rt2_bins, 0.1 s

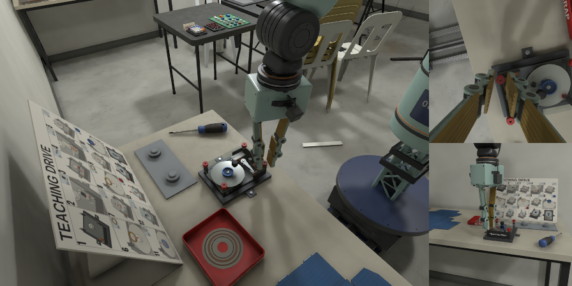R 812 -135 854, 0 0 -100, 93 -36 0, 23. Base. Camera 1180 197 1360, -39 -62 -68, -84 55 -3

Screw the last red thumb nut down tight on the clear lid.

0 128 128 128 128 128 160 222 128 128 128
